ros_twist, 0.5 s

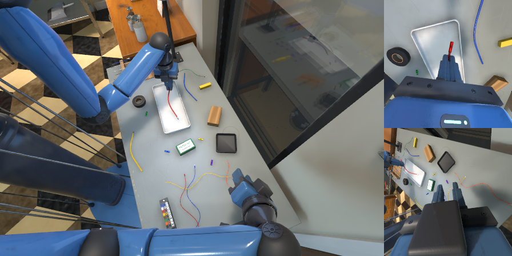R 565 83 189, -17 65 -74, 85 -28 -45, 24. L 222 459 70, -2 -2 -100, 99 13 -2, 4. Base. Camera 482 -52 717, -15 44 -89, 97 22 -6

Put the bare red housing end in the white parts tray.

right_twist: {linear: {x: 0.000, y: 0.000, z: 0.000}, angular: {x: 0.00, y: 0.00, z: 0.00}}
right_gripper: {position: 0.024}
left_twist: {linear: {x: -0.033, y: -0.013, z: -0.082}, angular: {x: -0.07, y: 0.12, z: 0.01}}
left_gripper: {position: 0.000}
cmd_vel: {linear: {x: 0.000, y: 0.000}, angular: {z: 0.000}}
